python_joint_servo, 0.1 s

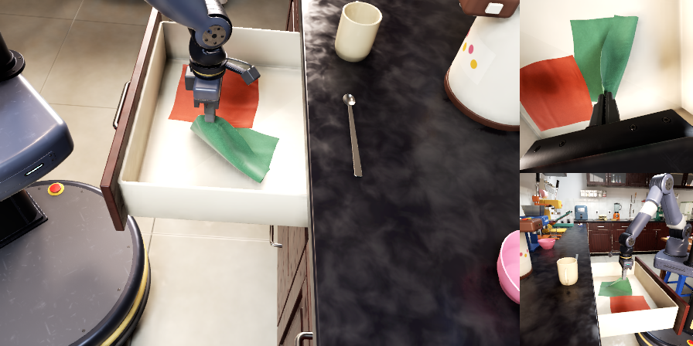R joints -67 51 87 0 41 23, 246 429 759, 1 0 -100, 69 -72 0, 2. Torso joints 445. Camera 759 12 1448, -39 46 -80, 69 72 8
arm.servo_j([-1.164, 0.886, 1.525, -0.006, 0.723, 0.400])
arm.gripper.move(0.002)
torso.move(0.445)

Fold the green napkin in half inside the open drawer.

arm.servo_j([-1.203, 0.908, 1.487, -0.004, 0.739, 0.176])
arm.gripper.move(0.006)
